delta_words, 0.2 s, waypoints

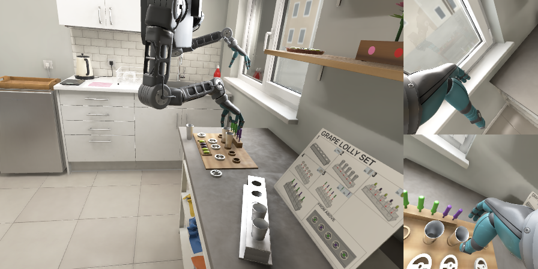R 185 417 1191, 1 100 -1, 99 -1 -17, 68, tips 15 5 124, 24 88 125, 7 88 125, -10 40 66. L 261 169 1674, 0 100 0, -99 0 16, 96, tips 15 12 123, 21 -106 124, 4 -106 125, -13 -107 122. Base. Camera 553, 3 37 93, 100 -8 0

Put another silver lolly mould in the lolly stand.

R down 6 away 2 ccw 1t500499500i500501500m500501499r500500500 L right 0 tipaway 0 B500500500
